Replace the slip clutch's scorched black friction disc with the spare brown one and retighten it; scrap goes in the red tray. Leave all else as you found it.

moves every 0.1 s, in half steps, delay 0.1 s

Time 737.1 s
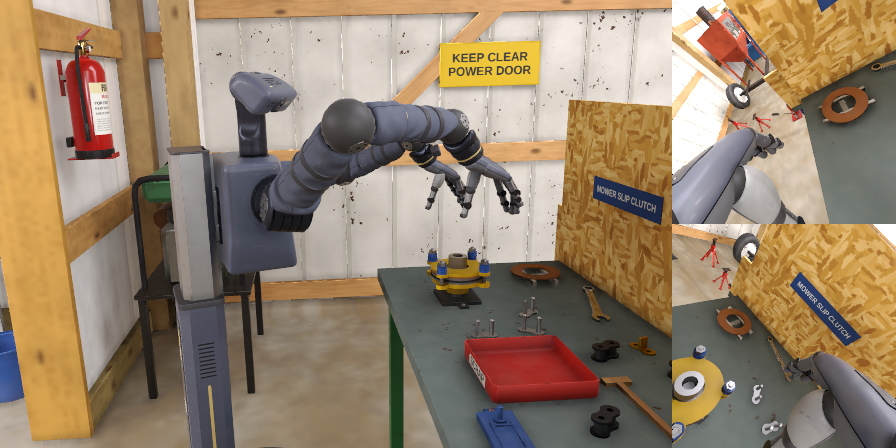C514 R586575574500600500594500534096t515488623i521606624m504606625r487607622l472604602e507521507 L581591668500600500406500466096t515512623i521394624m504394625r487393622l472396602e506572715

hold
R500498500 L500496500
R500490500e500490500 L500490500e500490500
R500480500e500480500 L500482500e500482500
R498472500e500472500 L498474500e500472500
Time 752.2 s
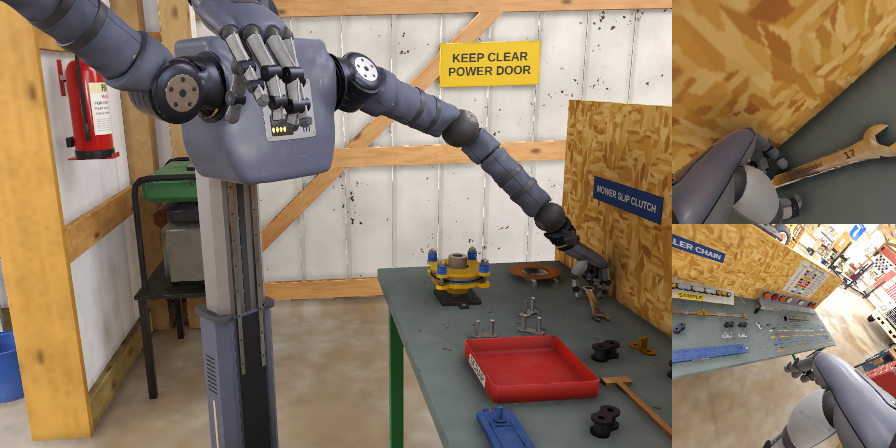C514 R483510409500600500569500428096t515488623i521606624m504606625r487607622l472604602e390455453 L657636596500600500400500505022t515479624i516428625m506456574r490460566l478461560e579533622

L475500507
L481496506
L493484506i499501500
L504474518500502500500
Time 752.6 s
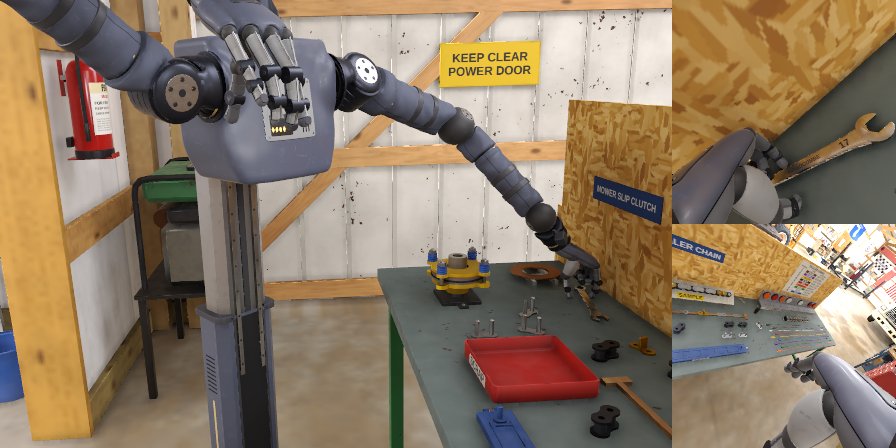C514 R483510409500600500569500428096t515488623i521606624m504606625r487607622l472604602e390456453 L653636597500600500400500505022t515479624i515427625m506456574r490460566l478461560e578532626

L509478541500504500500
L510484557500506502500
L510488557
L509488545500504500500
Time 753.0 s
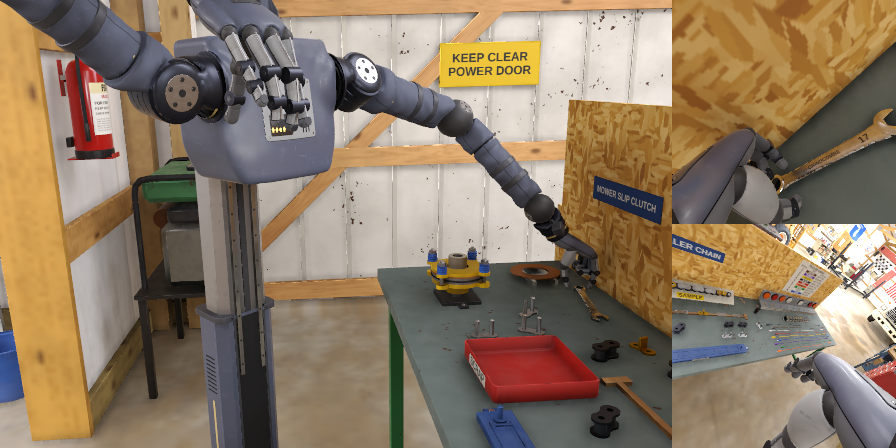C514 R483510409500600500569500428096t515488623i521606624m504606625r487607622l472604602e390455453 L654631605500600500400500508022t515479624i515428625m506456574r490460566l478461560e578527629

L504494522
hold
hold
hold
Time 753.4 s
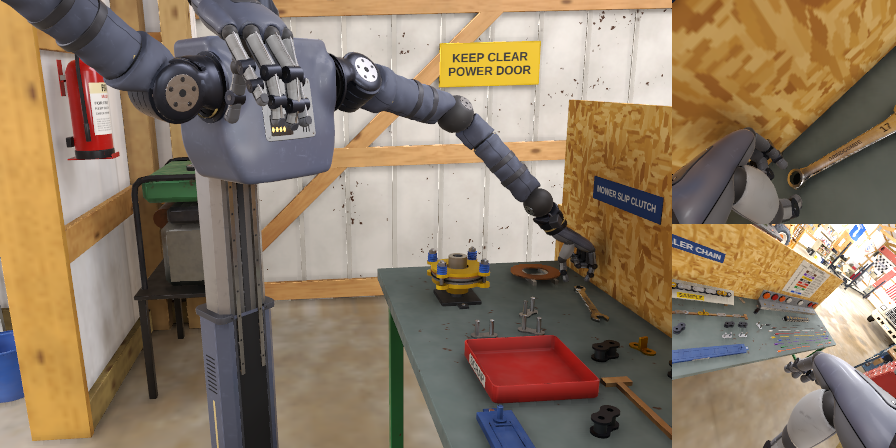C514 R483510409500600500569500428096t515488623i521606624m504606625r487607622l472604602e390455453 L655630611500600500400500510022t515479624i515428625m506456574r490460566l478461560e578525630

hold
hold
Le489508508
hold
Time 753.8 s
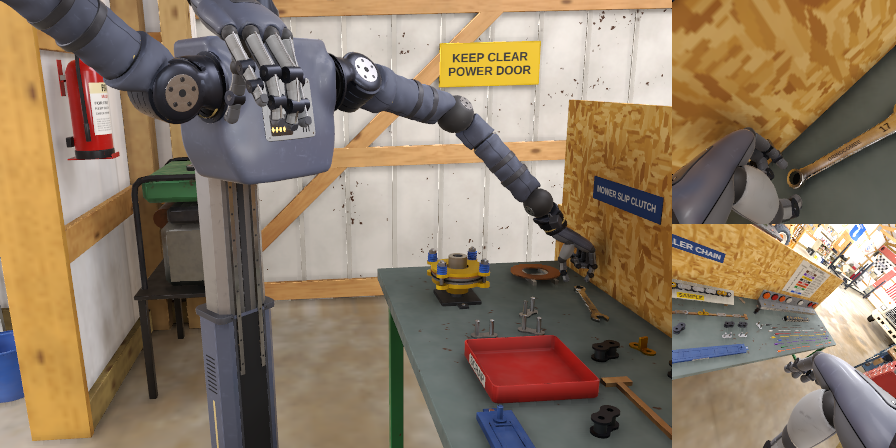C514 R483510409500600500569500428096t515488623i521606624m504606625r487607622l472604602e390455453 L655630611500600500400500509022t515479624i515428625m506456574r490460566l478461560e578525630

Le489512508
Le488516509
hold
Le488514509
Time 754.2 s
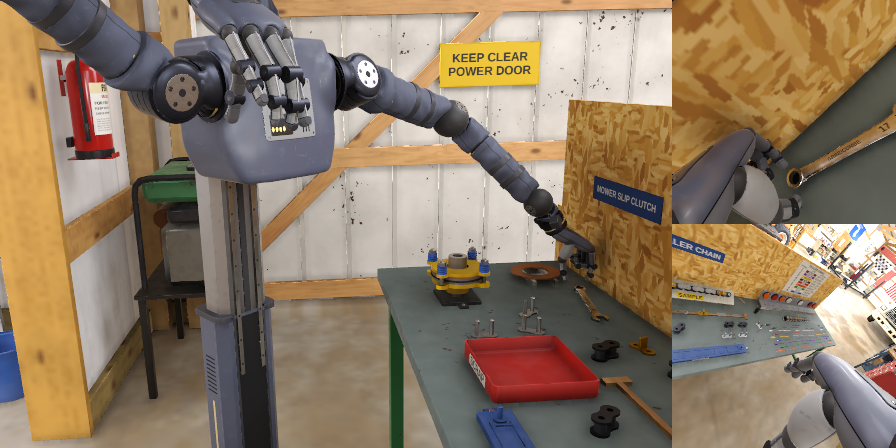C514 R483510409500600500569500428096t515488623i521606624m504606625r487607622l472604602e390455453 L655630611500600500400500509022t515479624i515428625m506456574r490460566l478461560e575528632

Le482520512
Le484520510
Le485518507
Le485520505
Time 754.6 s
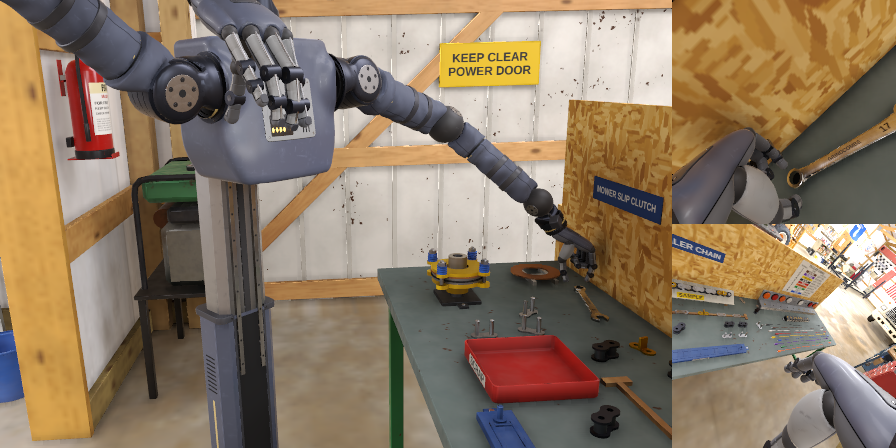C514 R483510409500600500569500428096t515488623i521606624m504606625r487607622l472604602e390456453 L655630611500600500400500509022t515479624i515428625m506456574r490460566l478461560e573531634

Le483522506
Le484524503
Le480528504
L504508501500502500500
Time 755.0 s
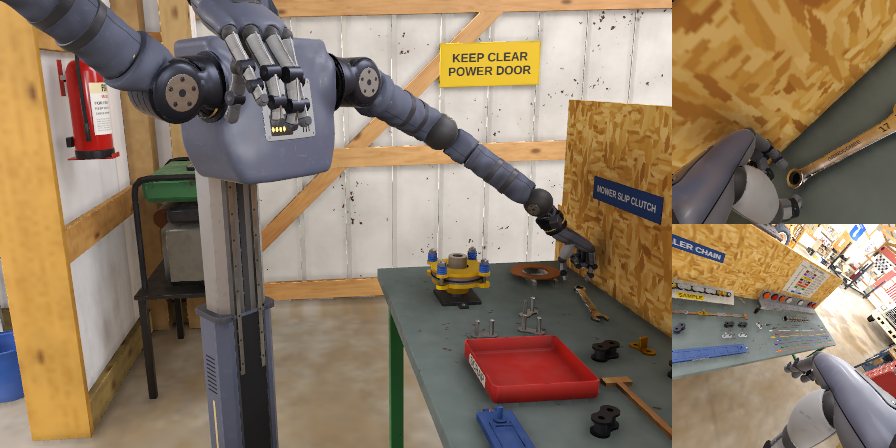C514 R483510409500600500569500428096t515488623i521606624m504606625r487607622l472604602e390455453 L655630611500600500400500510022t515479624i515428625m506456574r490460566l478461560e569536635

L513522501500508500500
L516528499500512498500
L510528498
L502520500
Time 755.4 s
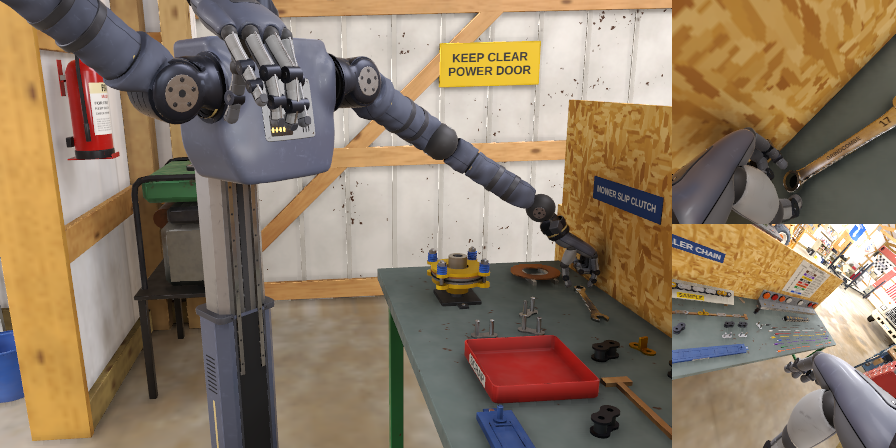C514 R483510409500600500569500428096t515488623i521606624m504606625r487607622l472604602e390456454 L657635611500600500401500515022t515479624i515428625m506456574r490460566l478461560e569542631

L500508500
L498502500
hold
Li501500500
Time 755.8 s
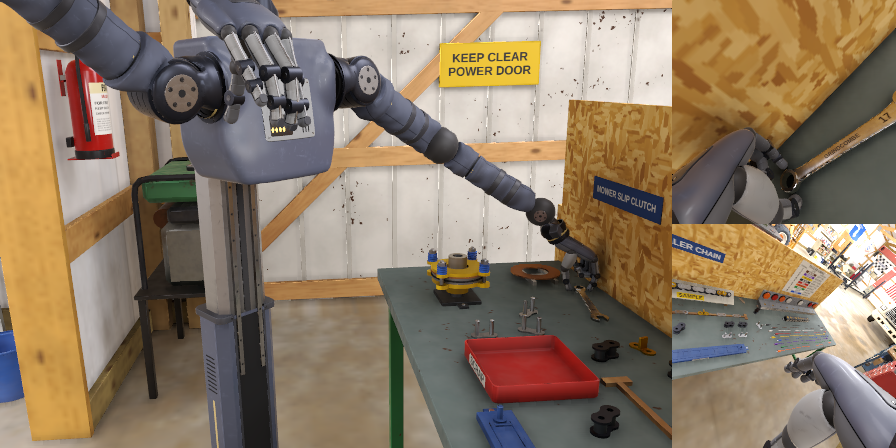C514 R483510409500600500569500428096t515488623i521606624m504606625r487607622l472604602e390456453 L657636611501600500401501515022t515479624i515428625m506456574r490460566l478461560e569544629

Lt500496500i501505500
L500504500i500505500
hold
Lt500496500i500506500
Li500506500
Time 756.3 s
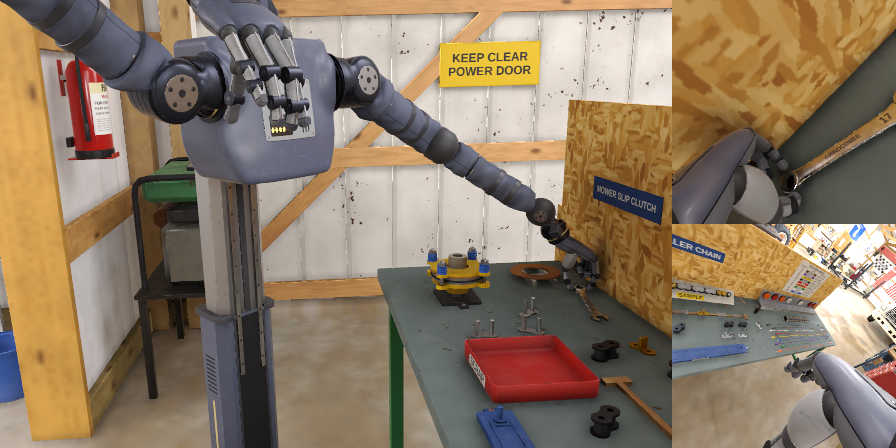C514 R483510409500600500569500428096t515488623i521606624m504606625r487607622l472604602e390456453 L658636611501600500401501515018t515476624i515430626m506456574r490460566l478461560e569544629

Lt500496500i501506500
L498506500t500496500i501508499
Li501508499
Lt499501500i500505499
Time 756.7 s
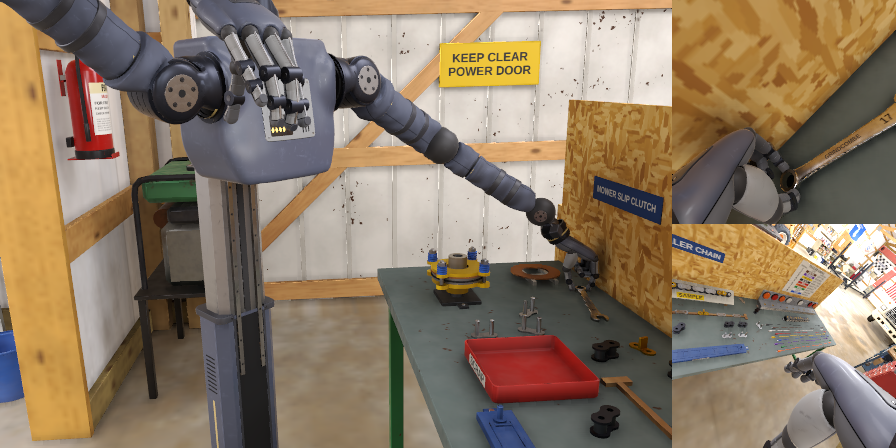C514 R483510409500600500569500428096t515488623i521606624m504606625r487607622l472604602e390456453 L658636611501600500401501515013t515473624i515433626m506456574r490460566l478461560e569544629

Lt500494499i501508498r500500499l501500499
Lt501487496i502514495m500500497r500500497l501500497
Lt502481494i503519493
Li503518494m500500497r500500497l501500497
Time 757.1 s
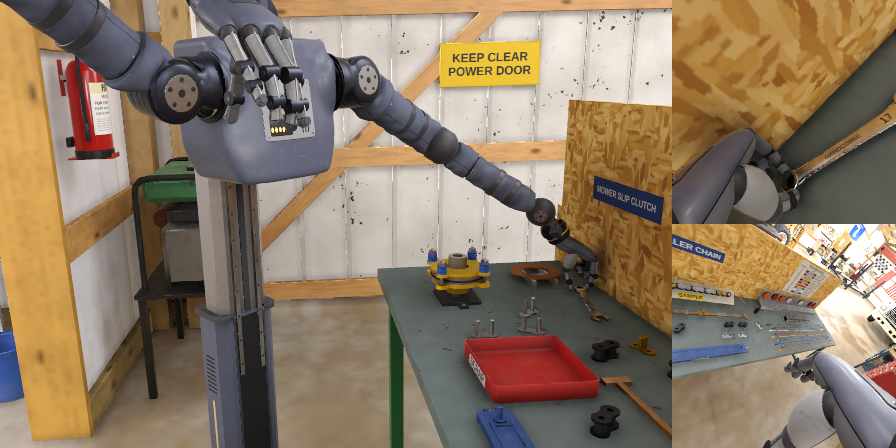C514 R483510409500600500569500428096t515488623i521606624m504606625r487607622l472604602e390456453 L658636611501600500401501515010t515471624i515437625m506456572r490460564l479461558e569544629

Lm500500497r500500497l501500497
Lm500500497r500500497
Lm500500497r500500497l500500498
Lm500500497r500500497l500500498
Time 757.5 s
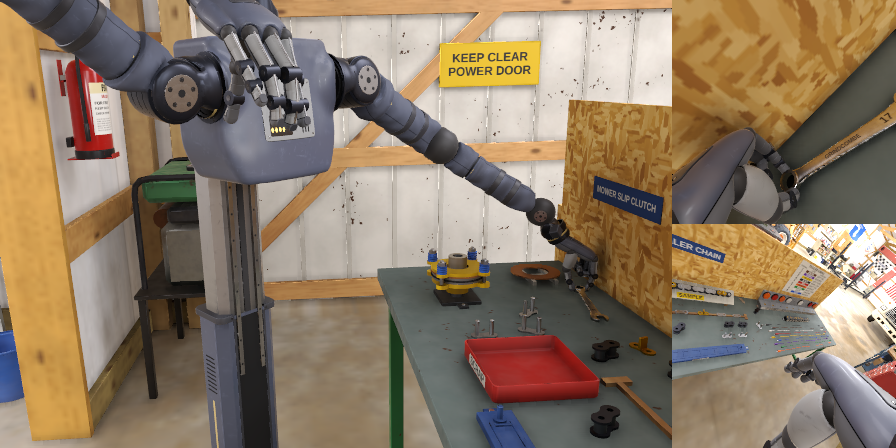C514 R483510409500600500569500428096t515488623i521606624m504606625r487607622l472604602e390456453 L658636611501600500401501515009t516471624i516437625m506456569r490460561l479461555e569544629

hold
Lm500500497r500499498l500499498e493516495
Le487524495
Lm500500497r500499498e484526493
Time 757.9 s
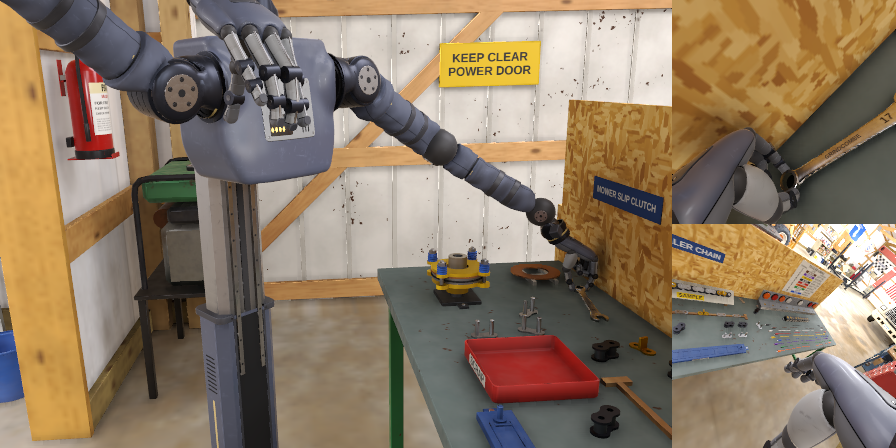C514 R483510409500600500569500428096t515488623i521606624m504606625r487607622l472604602e390455453 L658636611501600500401501515009t516471624i516437625m507456566r490460558l479460552e568546629

Le486526493
Lm500499498r499499499l500499499e486526491
Le485526489
L498498500
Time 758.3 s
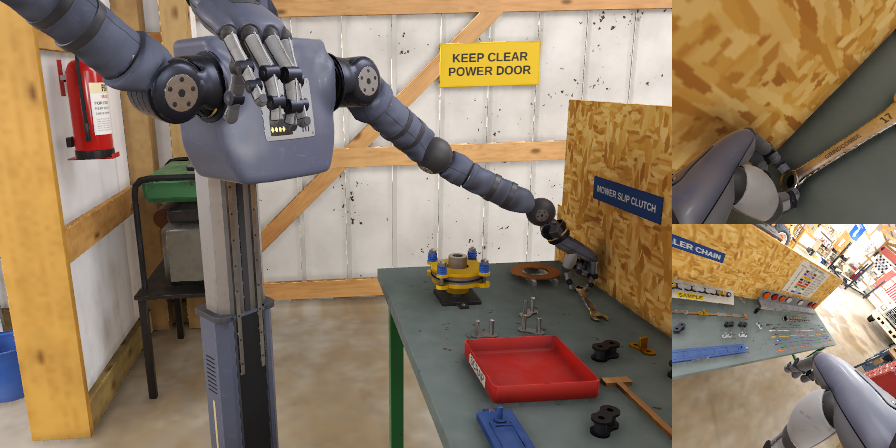C514 R483510409500600500569500428096t515488623i521606624m504606625r487607622l472604602e390455453 L658636611501600500401501515010t516471624i515437625m507455563r490459557l478459551e565551628

L498486498r500498499l500499500
L501462496e493486524
L500438490
L496420480
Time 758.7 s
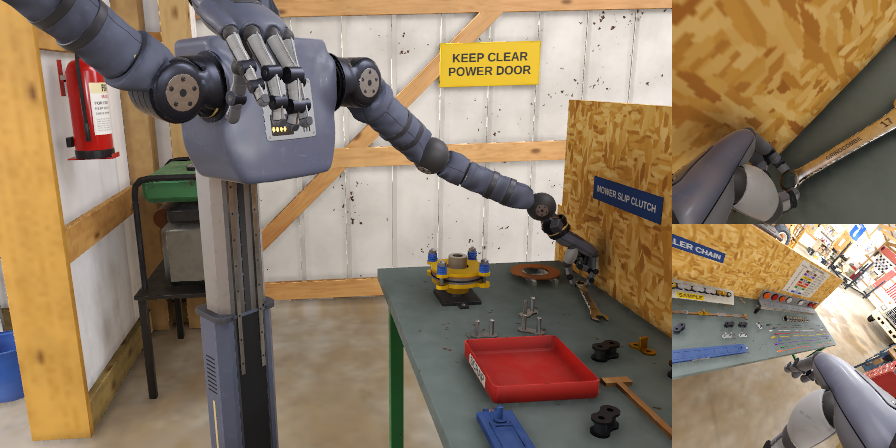C514 R484510409500600500569500428096t515488623i521606624m504606625r487607622l472604602e390455453 L658631610500600500401500515010t516471624i516437625m507455563r490457556l478458551e563551630

L494408471
L493404458
L491408449
L491414438
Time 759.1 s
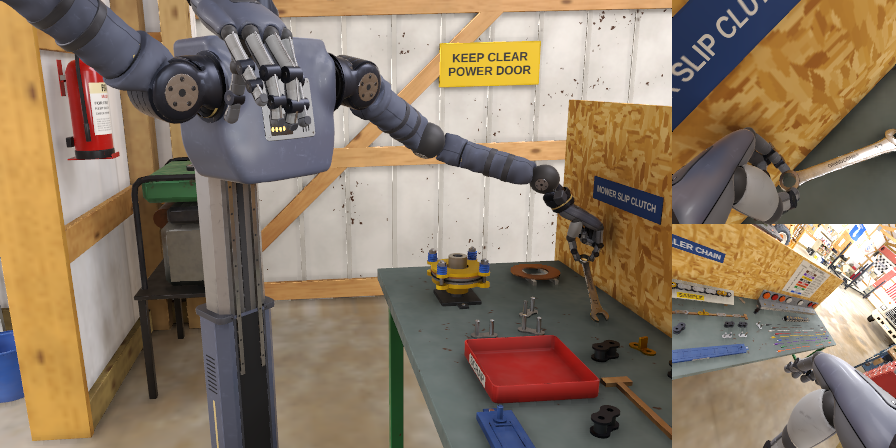C514 R483510409500600500569500428096t515488623i521606624m504606625r487607622l472604602e390455453 L656611603501600500401501515010t516471624i516437625m507455563r490457556l478458551e562542639

L489422429
L487432419
L486440413
L487438417
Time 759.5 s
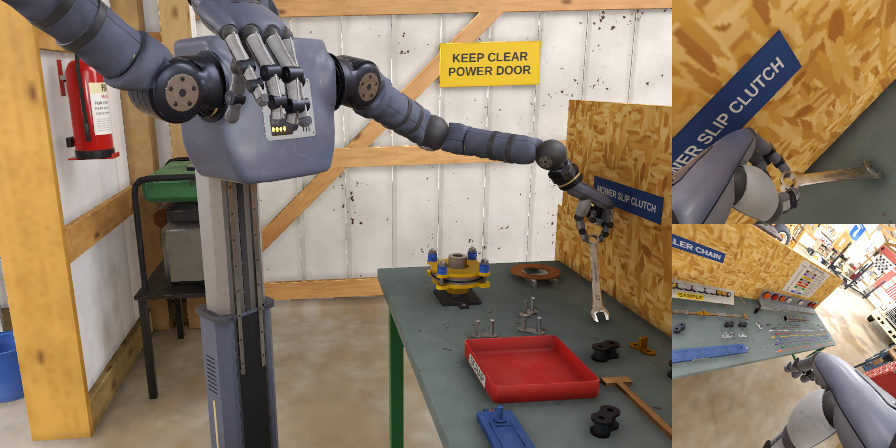C514 R483510409500600500569500428096t515488623i521606624m504606625r487607622l472604602e390455453 L654595587501600500401501515010t516471624i516437625m507455563r490457556l478458551e564537639

L489428429
L494414450
L495402477
L495394495
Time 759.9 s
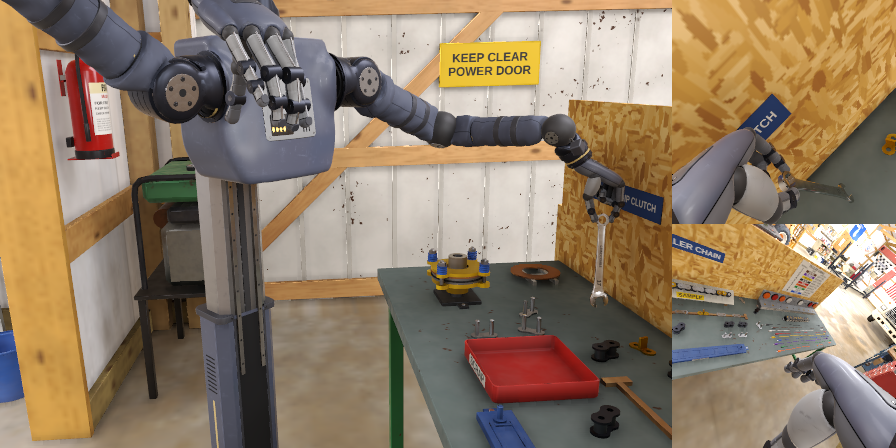C514 R483510409500600500569500428096t515488623i521606624m504606625r487607622l472604602e390455453 L652578573501600500401501515010t516471624i516437625m507455563r490457556l478458551e570535635

L490392502500502502500
L476406513
L457428527498502500500e477504525
L441450539498504500500e460546523
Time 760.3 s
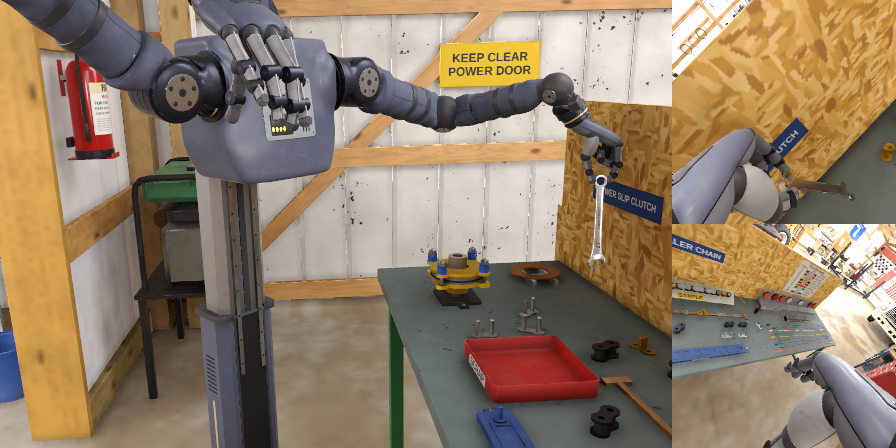C514 R483510409500600500569500428096t515488623i521606624m504606625r487607622l472604602e390455453 L649559574500600500401500516010t516471624i516437625m507455563r490457556l478458551e572525638

L426472554
L417490564500502502500
L414500569502502502500
L414502567502502502500
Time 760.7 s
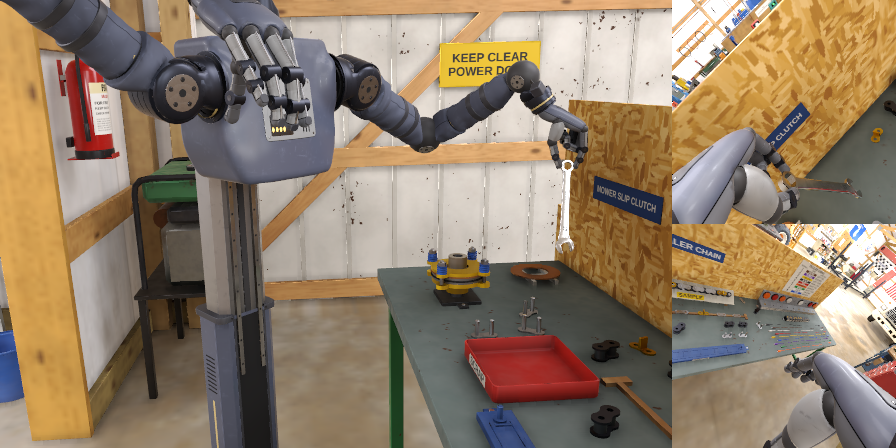C514 R483510409500600500569500428096t515488623i521606624m504606625r487607622l472604602e390455453 L632551586501600499402501518010t516471624i516437625m507455563r490457556l478458551e560539642

L413502565500504502500
L412502565
L412502565500502502500e412542510
L414502567500504502500e410534511
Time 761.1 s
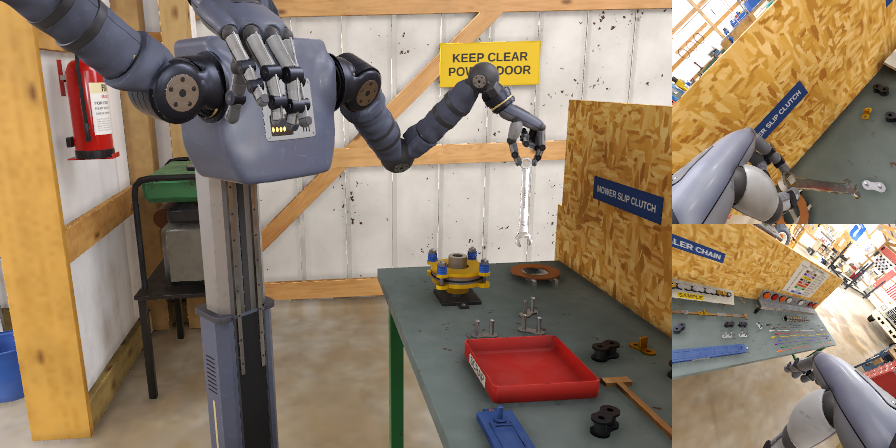C514 R483510409500600500569500428096t515488623i521606624m504606625r487607622l472604602e390455453 L613551601501600500402501520010t516471624i516437625m507455563r490457556l478458551e542552645

L414502567e402516518
L413502565500504502500e396508520
L413502565e397512507
L412502565500502500500e389502505
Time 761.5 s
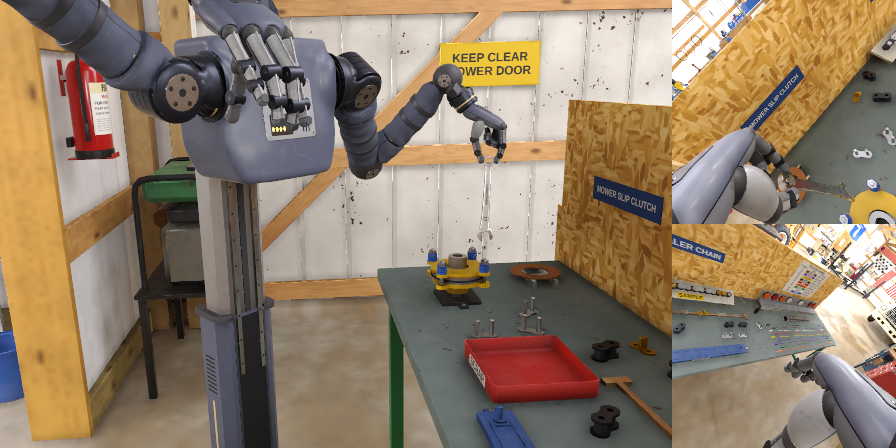C514 R483510409500600500569500428096t515488623i521606624m504606625r487607622l472604602e390455453 L594551615501600500403501523010t516471624i516437625m507455563r490457556l478458551e521556648

L413502565500504500500e384492502
L413500565500504502500
L413500565
L413502565500502502500
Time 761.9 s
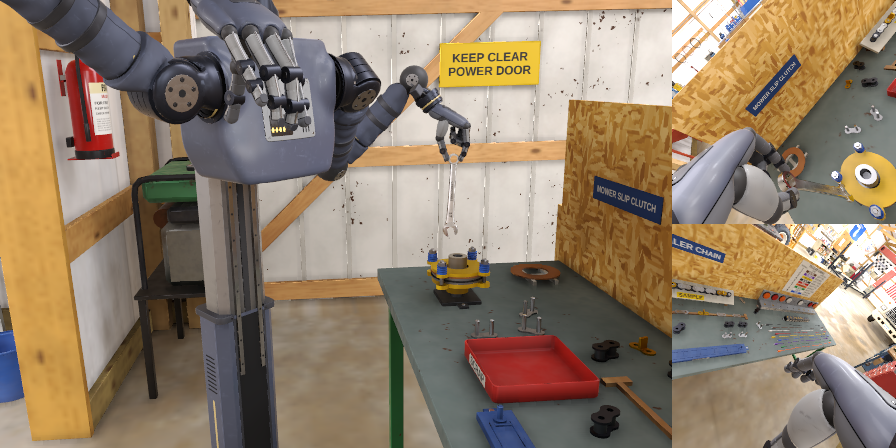C514 R483510409500600500569500428096t515488623i521606624m504606625r487607622l472604602e390456454 L575551629501600500403501525010t516471624i516437625m507455563r490457556l478458551e498557647

L415502565500504502500
L417508562
L422528559500502500500
L433552551500502500500e454528436
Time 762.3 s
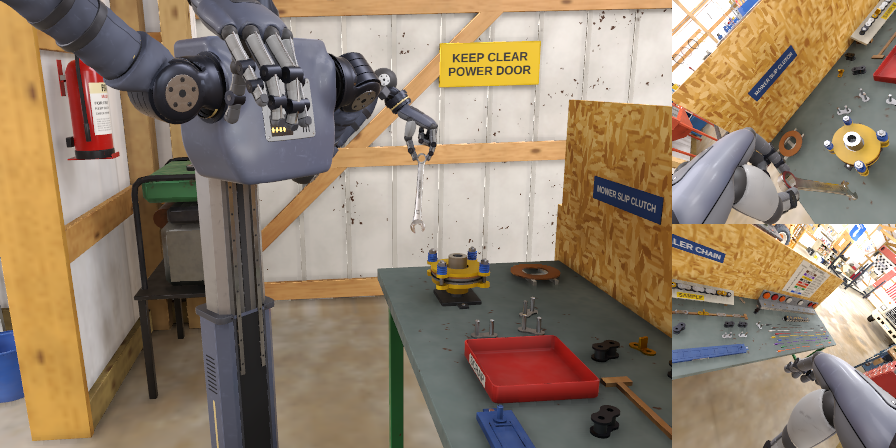C514 R483510409500600500569500428096t515488623i521606624m504606625r487607622l472604602e390456453 L557553643501600500404500527010t516471624i516437625m507455563r490457556l478458551e479557640

L456576534e498560423
L477596519500502502500e533578413
L495606505e552578407
L505602503e560566414
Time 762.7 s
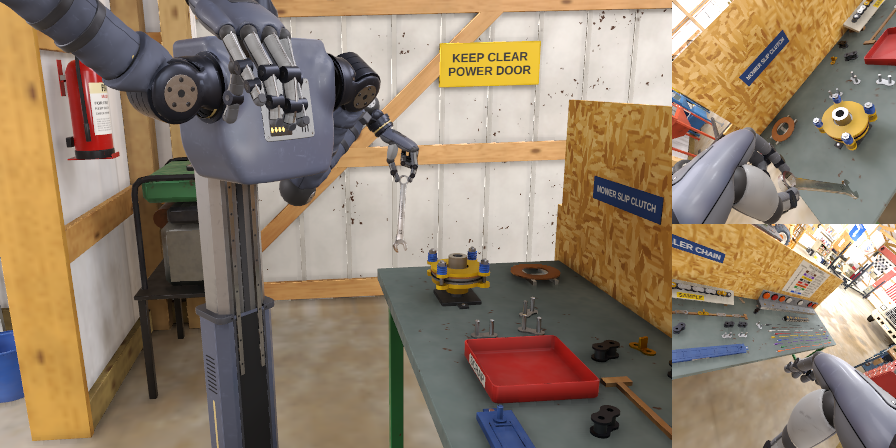C514 R483510409500600500569500428096t515488623i521606624m504606625r487607622l472604602e390456454 L548571650501600500404501528010t516471624i516437625m507455563r490457556l478458551e477568623

L508588519e561546438
L510572539e561530471
L517558562e533506513
L522552577e511488543
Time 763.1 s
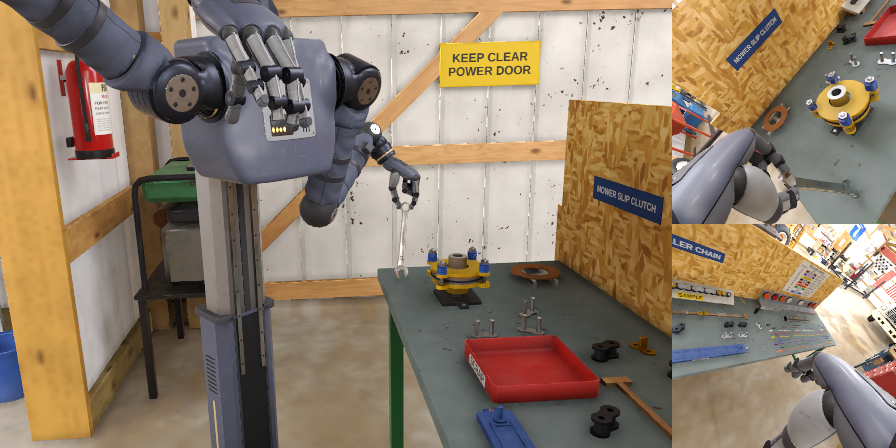C514 R483510409500600500569500428096t515488623i521606624m504606625r487607622l472604602e390455453 L550590656501600500404501528010t515471624i516437625m507455563r490457556l478458551e489579609

L523560581
L525570581
L524574575
L520578565
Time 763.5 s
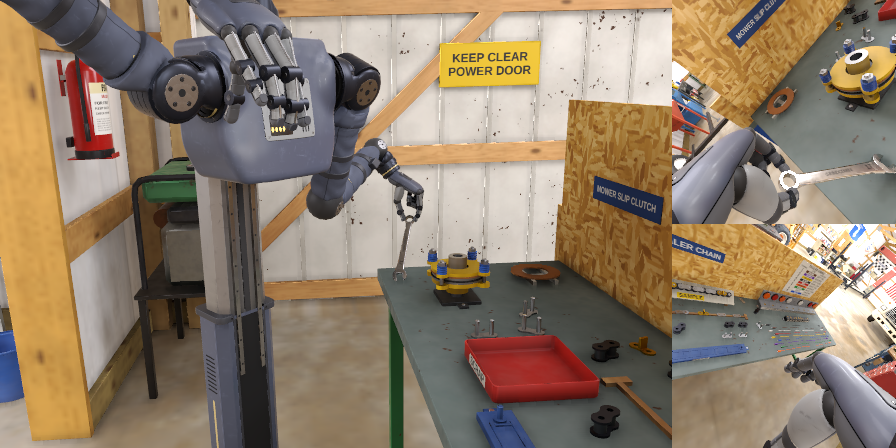C514 R483510409500600500569500428096t515488623i521606624m504606625r487607622l472604602e390455453 L554601671500600499404500529010t515470624i516437625m507455563r490457556l478458551e494577619

L516584556
L514588548
L510586537e532496518
L507578523
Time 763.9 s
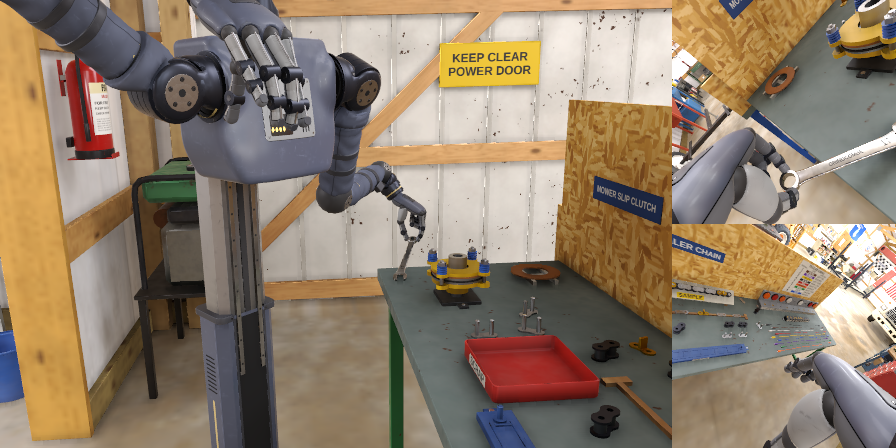C514 R483510409500600500569500428096t515488623i521606624m504606625r487607622l472604602e390455453 L558622685500600499404500529010t515470624i516437625m507455563r490457556l478458551e500574626

L505560513
L504542507
L501530504
L500522502
